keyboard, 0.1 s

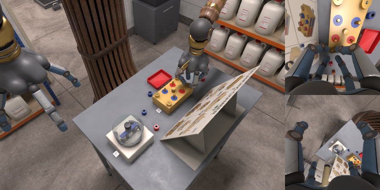R -309 443 340, 0 100 0, 72 0 69, 195, tips 0 -110 179, 109 0 179, 0 109 179, -109 0 179. L 199 708 654, 0 100 0, -100 0 -9, 32, tips 0 26 178, 26 0 178, 0 -26 179, -26 0 179. Base. Camera 816, -4 78 63, 100 5 0

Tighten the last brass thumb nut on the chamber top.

L> f4 q2
